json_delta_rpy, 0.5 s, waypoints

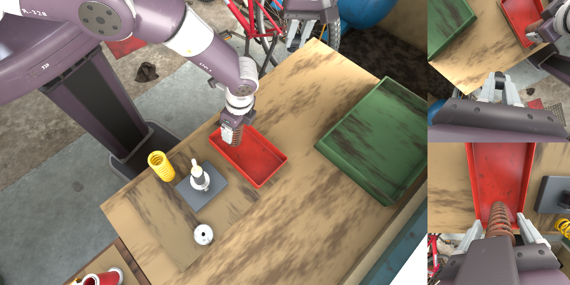R 463 130 104, -1 -1 -100, 1 -100 1, 78. L 495 322 296, -1 0 -100, -85 -53 1, 20. Base. Camera 620 -158 721, -27 31 -91, 81 59 -4

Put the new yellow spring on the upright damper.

{"right": {"position": {"x": -0.9, "y": 0.0, "z": 43.0}}, "left": {"position": {"x": -0.1, "y": 0.0, "z": 0.7}, "grip": 0.00}, "base": {"forward": 0.1, "left": 0.0, "turn_left": 0.0}}
